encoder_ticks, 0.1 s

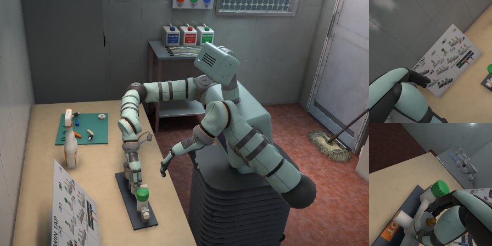R joints 97 33 -70 95 108 -65 10, 486 101 88, 0 -1 -100, 4 100 -1, 30, tips 13 18 104, 20 60 105, 6 61 105. L joints -10 101 71 119 137 -113 76, 406 365 330, -1 0 -100, -100 0 1, 81, tips 13 10 103, 18 -89 104, 3 -90 105. Torso joints 127. Base. Camera 677 1163 973, -28 -82 -50, -96 27 8
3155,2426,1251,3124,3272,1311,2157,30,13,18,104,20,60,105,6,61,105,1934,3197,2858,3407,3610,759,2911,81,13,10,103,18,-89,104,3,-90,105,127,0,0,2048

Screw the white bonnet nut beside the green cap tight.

3203,2449,1183,3221,3048,1332,2592,15,14,33,101,19,52,103,5,52,102,1934,3197,2857,3408,3610,759,2911,81,13,10,103,18,-89,104,3,-90,105,127,0,0,2048
